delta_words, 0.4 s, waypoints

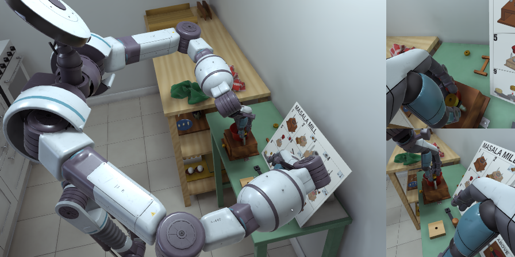R 178 919 826, -53 82 20, 36 0 93, 119, tips 21 -14 152, 30 130 154, 6 130 154. L 122 961 1130, 0 100 0, -43 0 -90, 27, tips 21 -34 153, 33 -82 154, 9 -82 155. Base. Camera 1111, -7 63 77, 99 11 0

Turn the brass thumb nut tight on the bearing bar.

R right 0t500500500i500500500m500500500 L up 1 close 15t500491500i500507500m500509500 B500500500
